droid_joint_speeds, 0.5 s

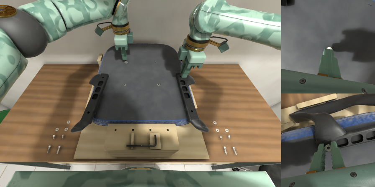R joints 98 39 -91 100 127 -109 6, 484 -180 1043, 0 0 -100, -100 1 0, 14. L joints 101 7 -102 50 -110 102 -78, 601 78 1035, 0 0 -100, 100 2 0, 0. Torso joints 361. Base. Head 0 54. Camera 131 0 1387, 58 0 -81, 0 -100 0

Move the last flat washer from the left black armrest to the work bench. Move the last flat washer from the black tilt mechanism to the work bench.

[0.00, 0.00, 0.00, 0.00, 0.00, 0.00, 0.00, 1.00, -0.01, -0.02, 0.00, -0.05, 0.00, 0.00, -0.02, 0.80, 0.000, 0.000, 0.000, 0.000, 0.00, 0.00]
